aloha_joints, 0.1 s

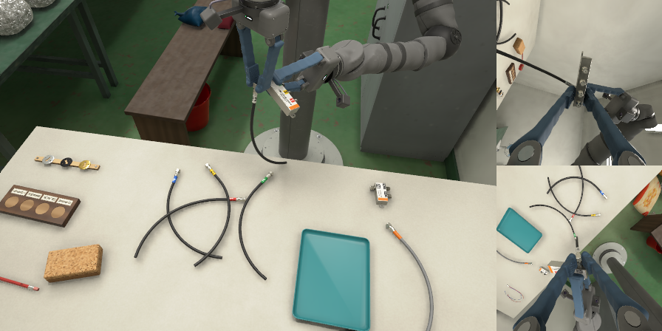R joints 93 9 -69 56 129 -138 -43, 662 -74 297, 5 -2 -100, -64 -77 -1, 10. L joints 38 27 -56 104 -46 -20 27, 638 -43 278, 73 -63 26, 3 40 91, 16. Camera 1228 13 753, -61 -13 -78, -16 99 -4
[0.667, 0.463, -0.978, 1.822, -0.799, -0.350, 0.476, 0.13, 1.616, 0.163, -1.210, 0.976, 2.258, -2.405, -0.755, 0.08]

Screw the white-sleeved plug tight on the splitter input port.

[0.666, 0.462, -0.978, 1.822, -0.802, -0.350, 0.475, 0.00, 1.616, 0.163, -1.210, 0.976, 2.258, -2.405, -0.755, 0.41]
